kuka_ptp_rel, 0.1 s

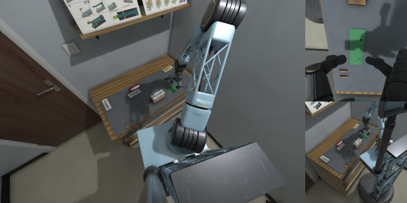R joints 33 46 12 112 -22 24 -23, 614 -240 879, 0 0 -100, 95 32 0, 52, tips 0 -39 161, 30 122 160, 0 36 163, -30 123 159. Torso joints 602. Base. Camera 4 184 1736, 48 -14 -86, -28 -96 0

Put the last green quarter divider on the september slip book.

PTP_REL {A1 -0.10, A2 0.33, A3 -0.12, A4 -0.17, A5 -0.06, A6 -0.17, A7 0.04}
GRIP(52.4)
